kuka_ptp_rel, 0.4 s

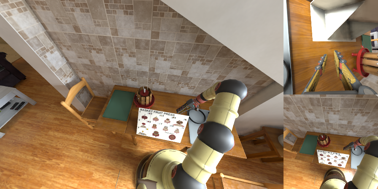R joints 28 49 15 83 29 64 -45, 562 -144 852, -17 58 -79, 12 81 57, 26. Torso joints 265. Base. Camera 55 194 1749, 61 6 -79, 9 -100 0

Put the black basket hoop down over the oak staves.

PTP_REL {A1 2.31, A2 -6.21, A3 3.87, A4 4.78, A5 -15.74, A6 -17.74, A7 -24.31}
